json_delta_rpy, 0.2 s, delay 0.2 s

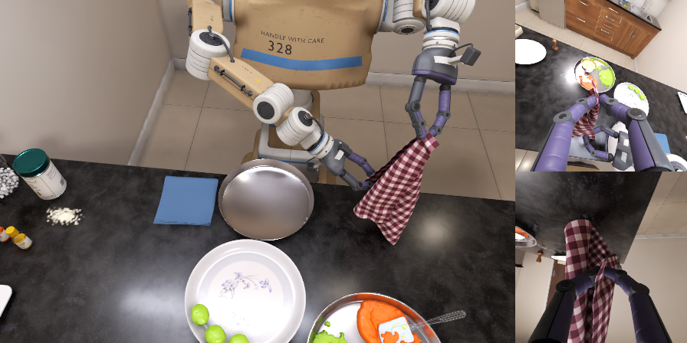R 499 191 136, 18 82 -54, -98 21 -1, 0, tips 0 -4 147, 0 11 148. L 531 230 358, 79 -8 -60, 18 -91 37, 0, tips 0 3 147, 0 -10 148. Camera 1024 -19 867, -58 -7 -81, -11 99 0

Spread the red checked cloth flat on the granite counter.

{"right": {"position": {"x": 0.7, "y": -16.8, "z": 22.0}, "rotation": {"roll": -5.8, "pitch": -4.8, "yaw": -0.3}}, "left": {"position": {"x": 3.8, "y": 15.7, "z": -1.1}, "rotation": {"roll": -5.9, "pitch": 3.0, "yaw": 9.2}}}
